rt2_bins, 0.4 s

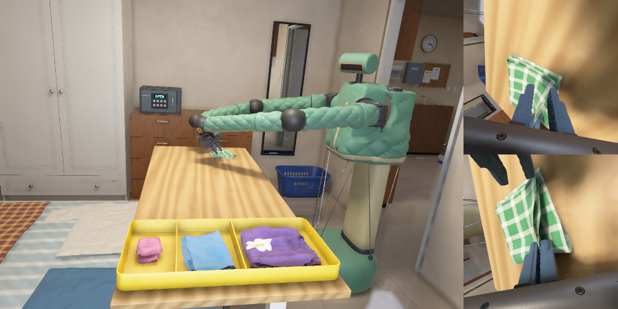R 912 -45 30, -58 20 -79, 81 11 -57, 2. L 902 55 49, -50 -37 -79, 81 12 -57, 20. Base. Camera 1117 1826 546, -16 -95 -28, -99 15 7

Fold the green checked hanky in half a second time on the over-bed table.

0 128 128 128 130 129 128 247 135 133 139 128 128 128 208 128 128 128
